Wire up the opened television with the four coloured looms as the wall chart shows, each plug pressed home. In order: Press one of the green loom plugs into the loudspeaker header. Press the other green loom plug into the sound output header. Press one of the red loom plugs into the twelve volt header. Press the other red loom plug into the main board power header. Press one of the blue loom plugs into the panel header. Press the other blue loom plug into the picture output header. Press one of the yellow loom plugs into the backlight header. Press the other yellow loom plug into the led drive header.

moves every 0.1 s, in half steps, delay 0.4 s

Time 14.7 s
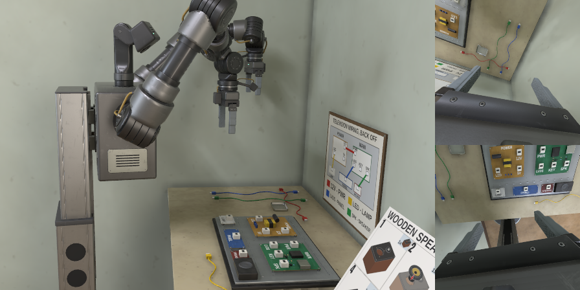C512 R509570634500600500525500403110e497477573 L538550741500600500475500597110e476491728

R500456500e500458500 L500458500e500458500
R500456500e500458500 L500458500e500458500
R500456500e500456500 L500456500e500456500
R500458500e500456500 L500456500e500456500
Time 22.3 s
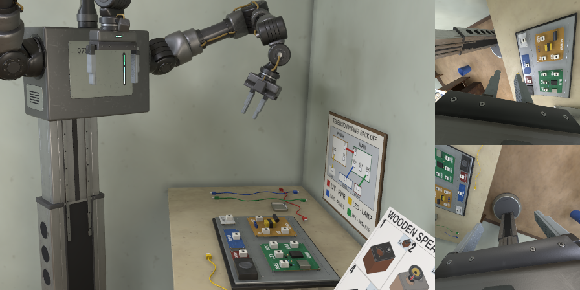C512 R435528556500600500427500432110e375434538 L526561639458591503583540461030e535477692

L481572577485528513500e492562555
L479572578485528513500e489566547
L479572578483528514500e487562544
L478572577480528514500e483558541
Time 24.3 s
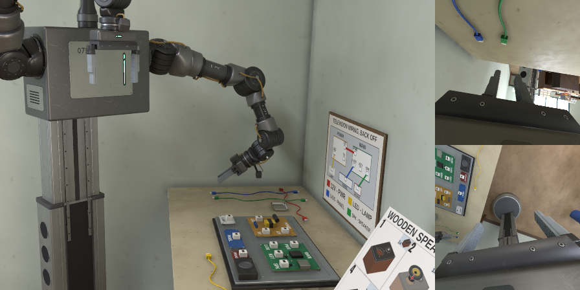C512 R435528556500600500427500432110e375434538 L504639720421561506492500400030e532537714

hold
hold
L500510500500494500500
L500524503500488500500
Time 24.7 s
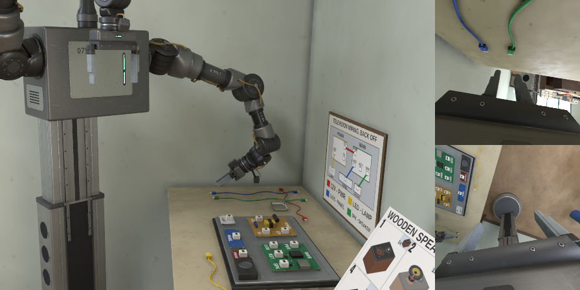C512 R434528556500600500427500432110e375434538 L503645724421561506492500400030e531543713

L498538504500490500500
L500546503
L501544502
L500534500
L500524500
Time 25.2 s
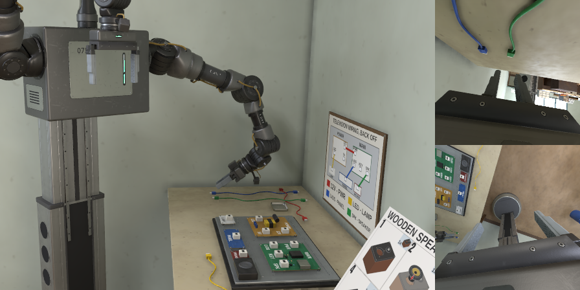C512 R434528556500600500427500432110e375434538 L503646725421561504495500400030e530545712

L500514500
L500508500
hold
L500502500500498500500
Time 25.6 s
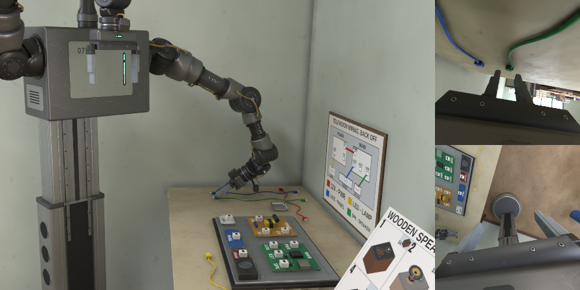C512 R435528556500600500427500432110e375434538 L503656725421561502498500400030e528554708

L500500500500498500470
hold
hold
hold
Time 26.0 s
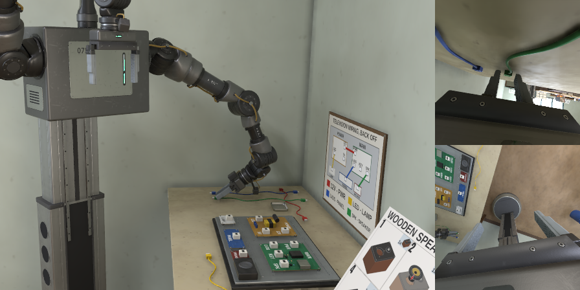C512 R434528556500600500427500432110e375434538 L503658725421561502498500400030e527557706

hold
hold
L500488500
L500472500
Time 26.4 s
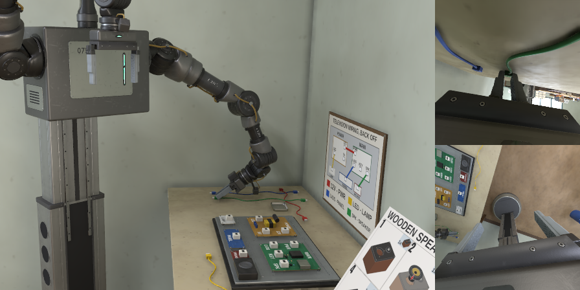C512 R434528556500600500427500432110e375434538 L503658725421561501499500400015e527557707

L498448501
L497424502
L492400506
L486386508
L472378510
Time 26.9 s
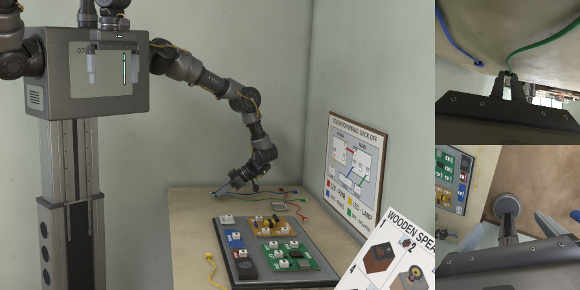C512 R435528556500600500427500432110e375434538 L503654725421562501499500400015e528554708

L456384507
L435402491
L418426470
L413456442
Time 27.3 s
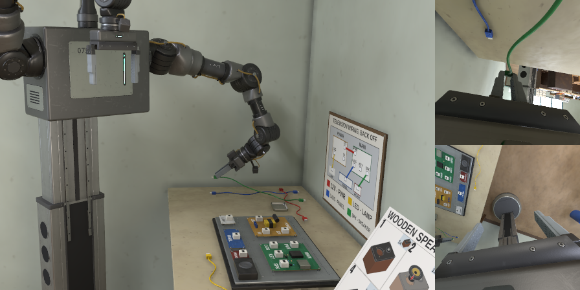C512 R435528556500600500427500432110e375434538 L501633726422562501499500400015e529534721

L415482418
L422502403
L431510394
L438514390
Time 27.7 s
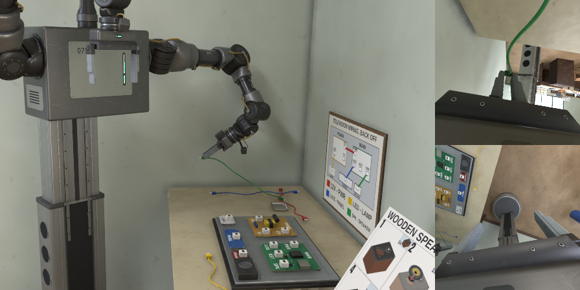C512 R434528557500600500427500432110e375434538 L487614723422562501498500400015e518517739

L441516388
L447516386e553546419
L453514381e553552404
L464514379
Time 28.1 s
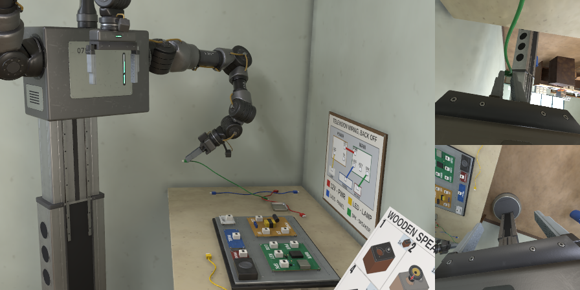C512 R434528556500600500427500432110e375434538 L473614705421562502498500400015e520518737

L467512379
L474508376
L480504374499500498500
L488500374500500493500
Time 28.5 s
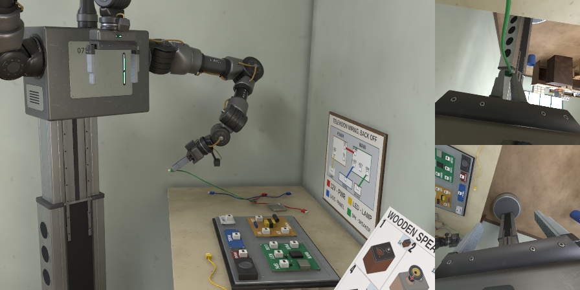C512 R434528557500600500427500432110e375434538 L461617681421562501498500400015e530528720

L495496374501500484500e516516376
L505492374502498474500e513496369
L512490374503498466500
L520486379504498461500
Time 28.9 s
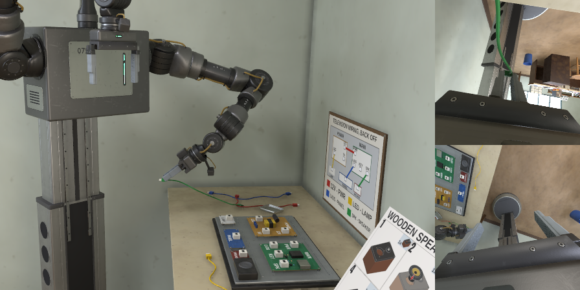C512 R435528556500600500427500432110e375434538 L456619651422562502498500400015e538539697

L527484378505500455500
L538484380504498453500
L546484385503498452500e463432353
L554484392503498449500
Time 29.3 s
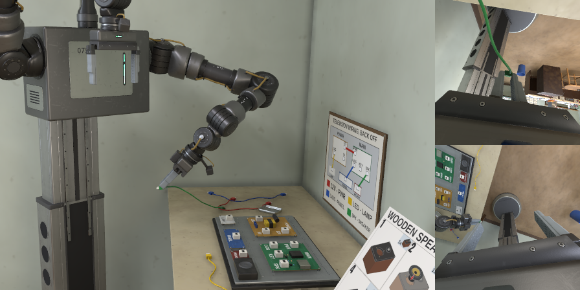C512 R435528556500600500427500432110e375434538 L457617625436576503499503400015e540540669

L561484399503498449500
L566488412503498452500
L573494427502498450500
L581500441502498450500e437448420
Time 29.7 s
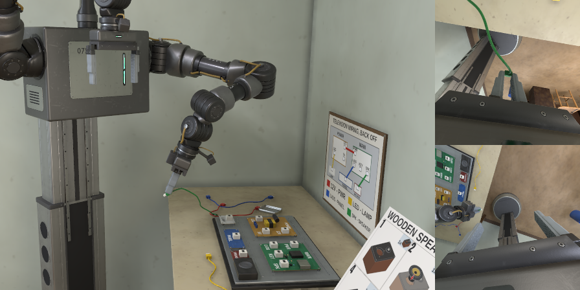C512 R434528556500600500427500432110e375434538 L465614602461592504502505400015e535529637

L586506452502498450500e435452428
L590514464500498448500e436470437
L589522477499498450500e437488444
Re500500500 L590528486499498450500e438510450
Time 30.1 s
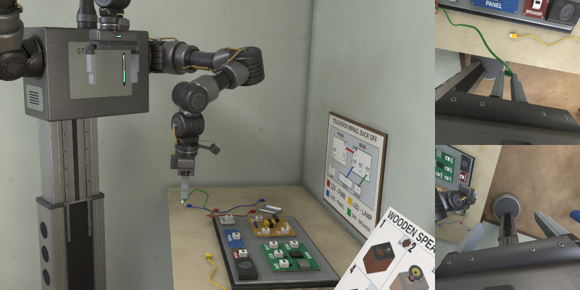C512 R434528556500600500427500432110e375434538 L481612581501600506506506400015e523517614

L588538497500498451500
L588558504500498458500
L587578510500500468500
L568586513
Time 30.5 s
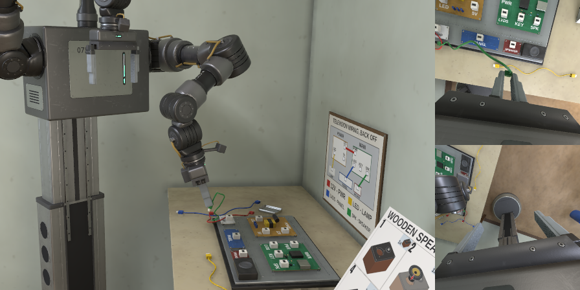C512 R434528556500600500427500432110e375434538 L499615574536593506510503401015e509510600

L544584513
L525572512e510568522
L511556509e508564521
L505536507e508546519
